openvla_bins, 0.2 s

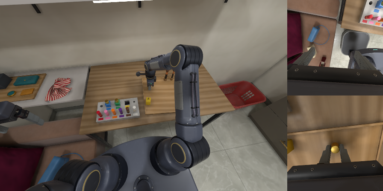R 46 -68 864, 0 57 82, -5 -82 57, 24. L -444 111 387, 0 57 82, 97 -20 14, 110. Camera 704, 0 -56 -83

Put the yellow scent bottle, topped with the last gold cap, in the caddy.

127 124 117 128 113 107 0 128 128 128 128 128 128 255
